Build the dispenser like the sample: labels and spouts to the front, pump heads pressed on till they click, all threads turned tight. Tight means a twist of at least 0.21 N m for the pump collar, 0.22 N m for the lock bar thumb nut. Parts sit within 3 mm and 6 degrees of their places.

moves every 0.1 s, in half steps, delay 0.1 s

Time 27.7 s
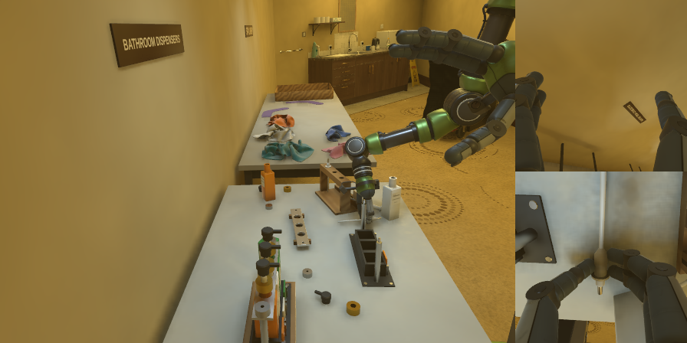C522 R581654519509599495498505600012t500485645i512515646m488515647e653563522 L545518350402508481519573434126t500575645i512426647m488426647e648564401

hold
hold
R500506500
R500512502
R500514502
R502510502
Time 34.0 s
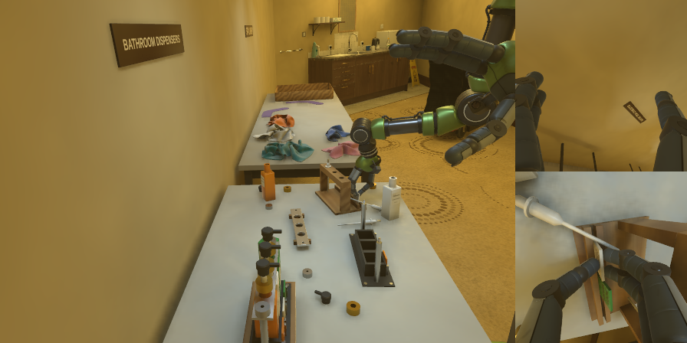C522 R582645553468594492408467478002t500490646i512510647m488509648e660564522 L545518350402508481519573434126t500575645i512426647m488426647e647564401

Rt500506497i500496498m500493497
Rt500512494i500493496m500489495
Rt500517492i500490495m500486494
Rm500487494
Rt500515493
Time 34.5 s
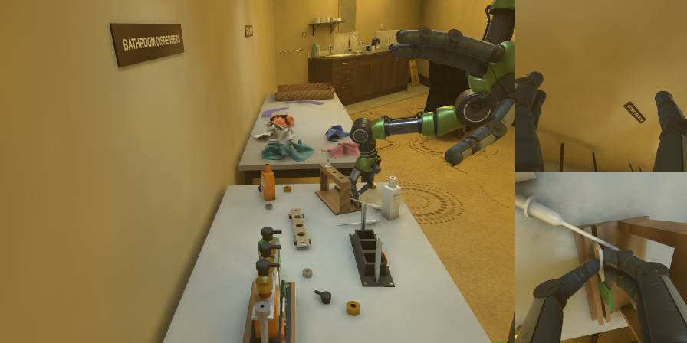C522 R582645553468594492408467478000t500492645i512508646m488507647e660564522 L545518350402508481519573434126t500575645i512426647m488426647e647564401

hold
Ri500490495
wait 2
R502482500
R502466500
R502450500500500502500
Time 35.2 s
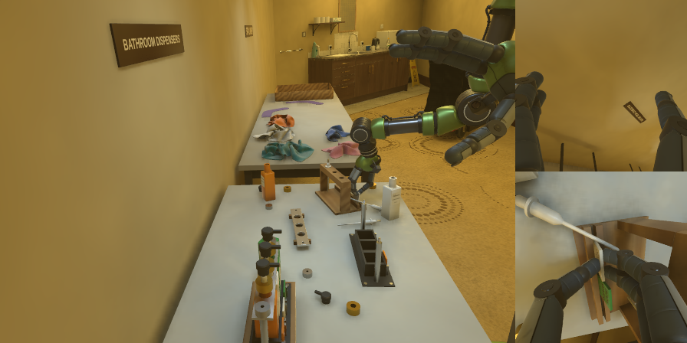C522 R582644553468594492408467478000t500492645i512508646m488507647e661564522 L545518350402508481519573434126t500575645i512426647m488426647e647564401

R502440500
R504420499503500510500
R504400499506500517500
R506382499510500525500
R506376499510500529500
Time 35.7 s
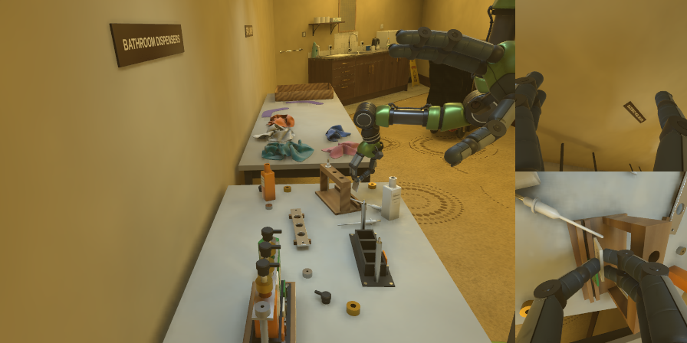C522 R582629553463593494410462477000t500492645i512508646m488507647e665564520 L545518350402508481519573434126t500575645i512426647m488426647e647564401

R506390499510500525500
R504414499506500517500
R502448500
R500474502
hold
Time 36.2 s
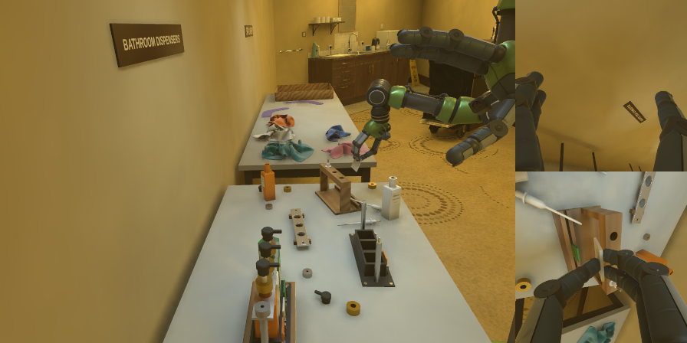C522 R582610553451587499416452475000t500492645i512508646m488507647e674564516 L545518350402508481519573434126t500575645i512426647m488426647e647564401

hold
hold
hold
hold
hold
B506501500
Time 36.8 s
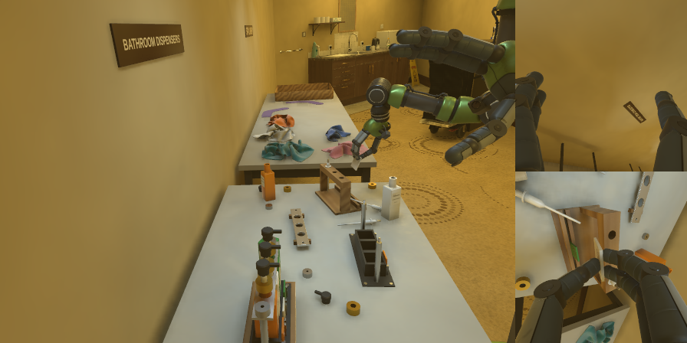C522 R582609553451587499416452475000t500492645i512508646m488507647e674564516 L545518350402508481519573434126t500575645i512426647m488426647e647564401

B516504500
B528507500
B539510501
B547511501
B552513501
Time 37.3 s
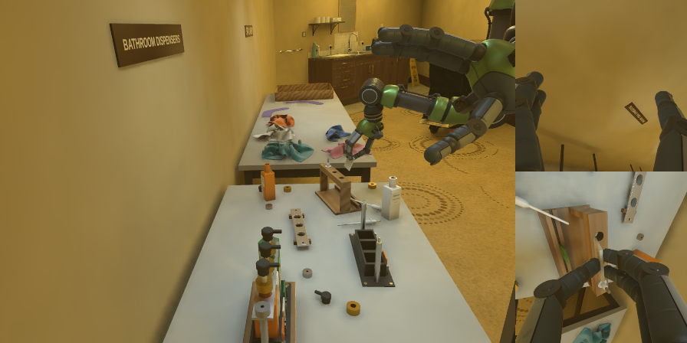C522 R573609552450587499416451475000t500492645i512508646m488507647e663564515 L537517349402508481518573434126t500575645i512426647m488426647e637564400

B555513501
B554513501
B551512501
B544511500
R508498501500500502500 B537509500
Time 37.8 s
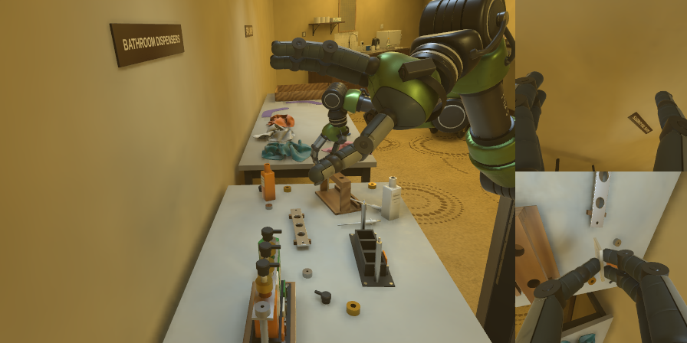C522 R542610547451587499416452475000t500492645i512508646m488507647e635564511 L506518344402508481519572434126t500575645i512426647m488426647e609564396

B527507500
R506498501 B515504501
hold
hold
hold
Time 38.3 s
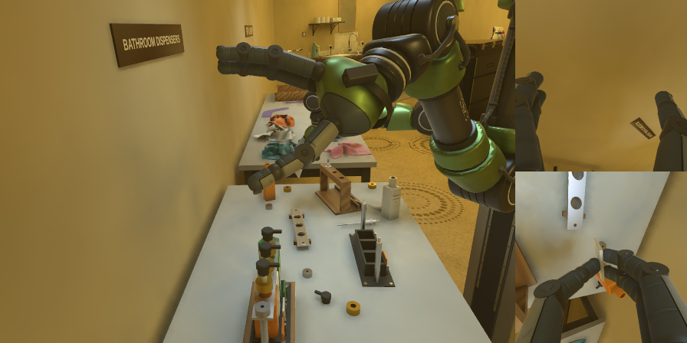C522 R530610545451587499416452474000t500492645i512508646m488507647e623564508 L494518342402509481519573434126t500575645i512426647m488426647e597564394

hold
hold
hold
hold
hold
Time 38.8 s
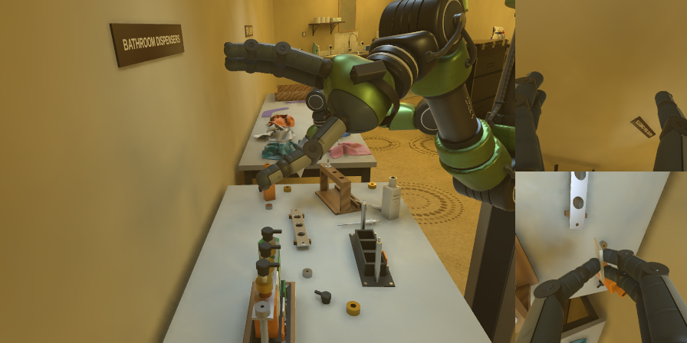C522 R531610546450587499416452475000t500492645i512508646m488507647e623564509 L495518342402508481519573434126t500575645i512426647m488426647e597564394

hold
hold
Rt500514493m500486493
hold
hold
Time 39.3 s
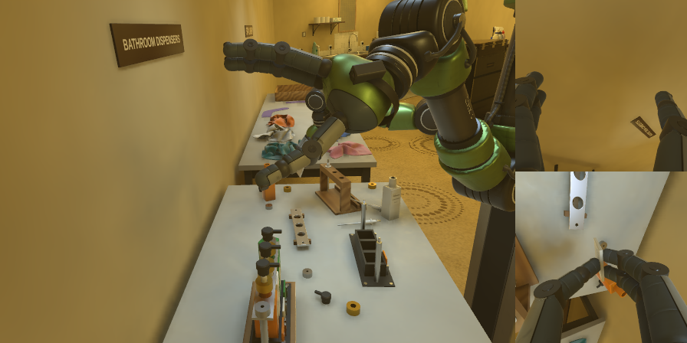C522 R531610545450587499416452475000t500492645i512508646m488507647e623564509 L495518342402508481519573434126t500575645i512426647m488426647e597564394

R514500482500500502500
R529498462501502506500
R551500432501504508500
R566498410499506510500
R580500392497510510500 L506498499
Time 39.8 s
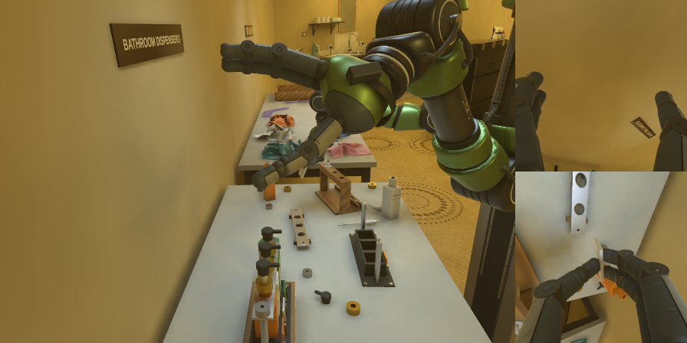C522 R534610540448586500417450475000t500492645i512508646m488507647e629564507 L495518342402508481519572434126t500575645i512426647m488426647e597564394

R586500381495512511500
R588502377491514505500
R588504377486514500500
R588506377481514495500
R588508377478514489500
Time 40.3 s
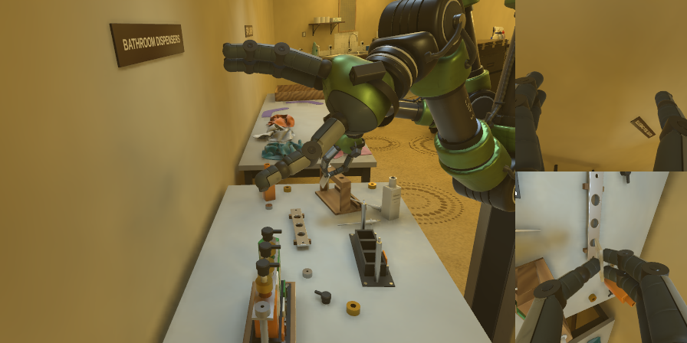C522 R550610516444583502418445484000t500492645i512508646m488507647e653558509 L495518342402508481519573434126t500575645i512426647m488426647e597564394

R588510377477514483500
R586512377479514479500
R586520377480514473500
R582530379484514470500
R573544389491512467500
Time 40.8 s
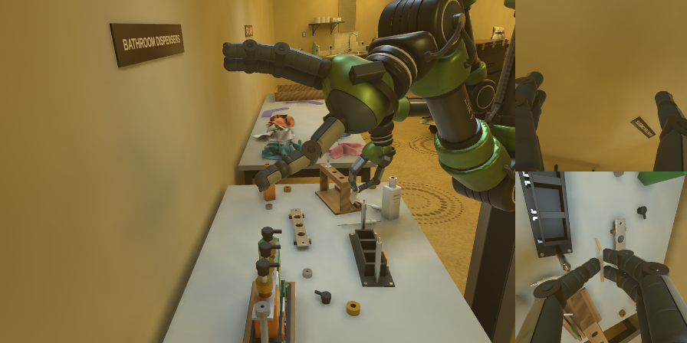C522 R567612490453588496412453500000t500492645i512508646m488507647e657555526 L495518342402508481519573434126t500575645i512426647m488426647e597564394

R563558402497510466500
R546576427505508467500
R531590449510508470500
R516588471511506478500
R508572487506504487500
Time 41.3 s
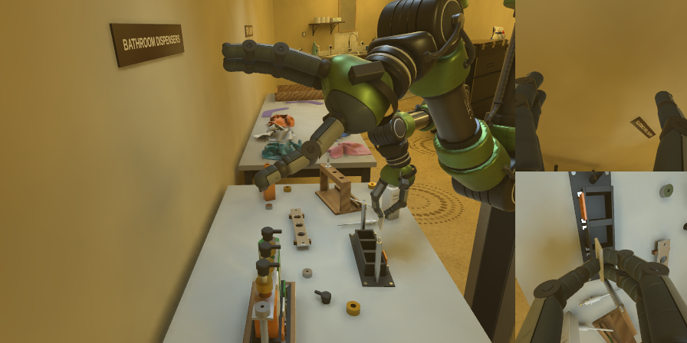C522 R579625472473596499404473508000t500492645i512508646m488507647e642559530 L495518342402508481519573434126t500575645i512426647m488426647e597564394

R503546495503502494500
hold
hold
hold
hold
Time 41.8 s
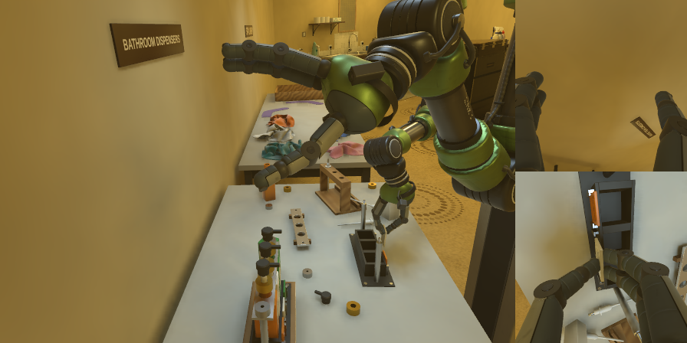C522 R580635470479598502403479509000t500492645i512508646m488507647e638561527 L495518342402508481519573434126t500575645i512426647m488426647e597564394

hold
R500500500500498500500
R498502500500494498500
R494506503500492498500
R494506503498492498500
R494508503498494498500
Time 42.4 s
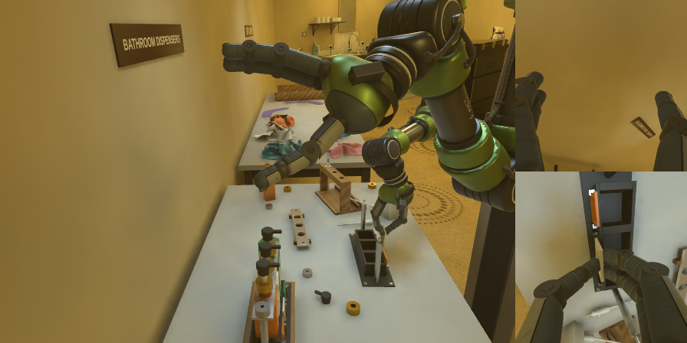C522 R579635471480598501402480507000t500492645i512508646m488507647e637561526 L495518342402508481519573434126t500575645i512426647m488426647e597564394

R496510501499496496500
R496512501499498496500
R498512500
R498510502499500496500
R498512502
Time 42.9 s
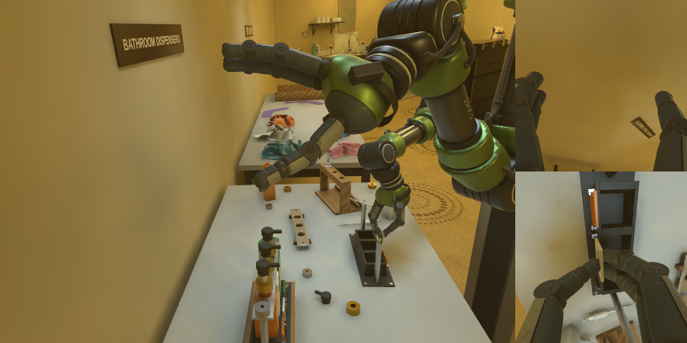C522 R578638471482598500402482504000t500492645i512508646m488507647e636562524 L495518342402508481519573434126t500575645i512426647m488426647e597564394

R498512502499500496500
R500512500499500496500
R500510500
R502510500
R502510502
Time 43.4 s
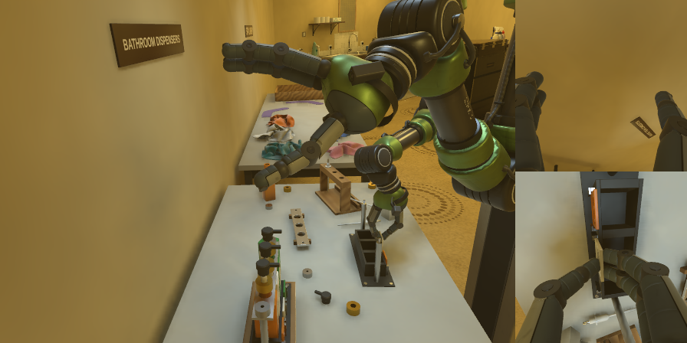C522 R578640471485599500401485505000t500492645i512508646m488507647e635562523 L495518342402508481519573434126t500575645i512426647m488426647e597564394

R502510502
R502512502
R502514502
R502514502
R502514500
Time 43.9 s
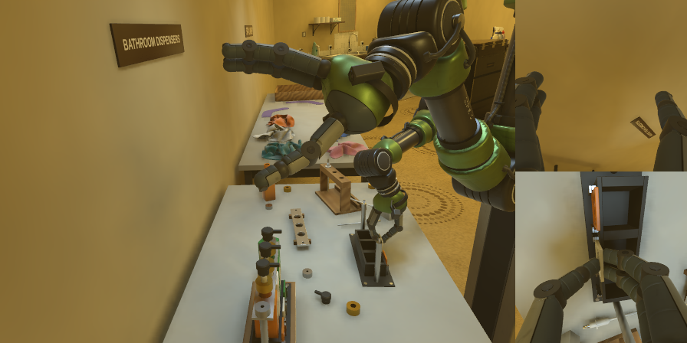C522 R578643471485599500401485504000t500492645i512508646m488507647e635562522 L495518342402508481519573434126t500575645i512426647m488426647e597564394

R502514500
R502514500
R502512502
hold
hold
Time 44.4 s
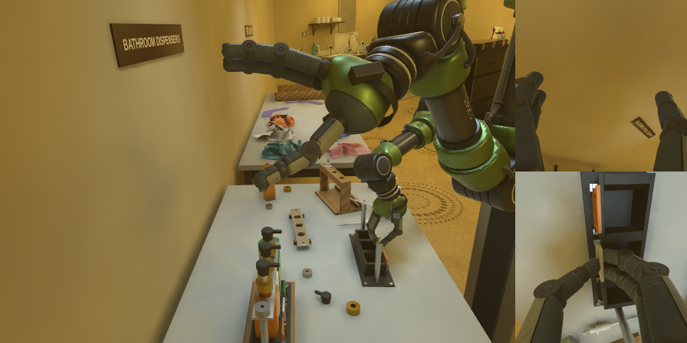C522 R578646471485599500401485504000t500492645i512508646m488507647e634563522 L495518342402508481519573434126t500575645i512426647m488426647e597564394

Ri500488495m500488495
hold
hold
Rt500507497i500494498m500494498
Rt500500499i500500501m500499500
Rt500499500i500501500m500501500
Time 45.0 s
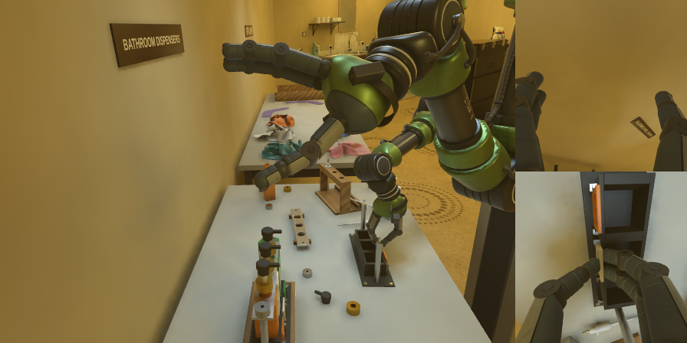C522 R578646471485599500401485504000t500492645i512508646m488507647e634563522 L495518342402508481519573434126t500575645i512426647m488426647e597564394

Rt500498500i500503500m500503500
Rt500497500i500504499m500505500
Rt500496500i500505500m500506500
Ri500503500
Rt500498500i500501500
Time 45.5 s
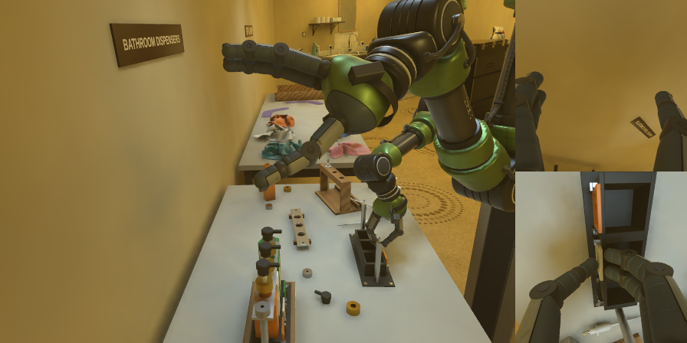C522 R578646471485599500401485504008t500487646i512513646m488511647e634563522 L495518342402508481519573434126t500575645i512426647m488426647e597564394

R502488500498498502500t500497500i500502500m500503500
R502470502497498505500
R497440506491492511500
R490412514485486520500
R472394530480480531500
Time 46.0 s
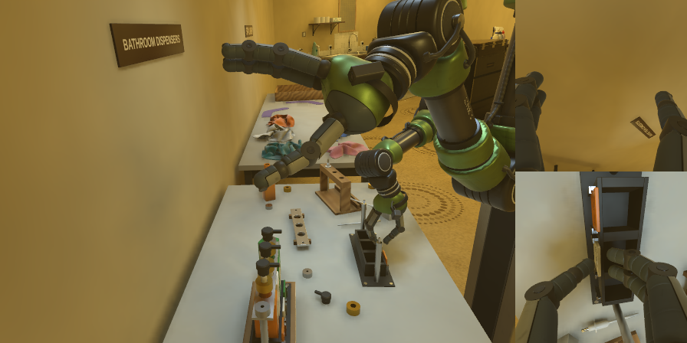C522 R577642471483598498402483503015t500483646i512516646m488516647e636562523 L495518342402508481519573434126t500575645i512426647m488426647e597564394

R455388551481476537500
R438394575485476538500
R429408597493474537500
R427424613503474534500
R431436627510470529500
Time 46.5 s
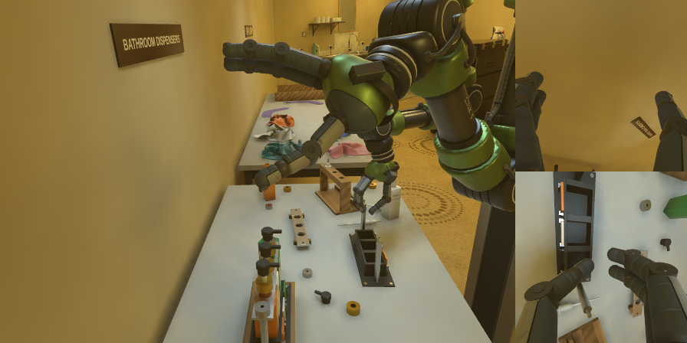C522 R567621481462591482409460491016t500483646i512516646m488516647e651558525 L495518342402508481519573434126t500575645i512426647m488426647e597564394

R438446636515468522500
R448454647520466515500
R461460651523466509500
R471464656526466500500
R486470659525470494500
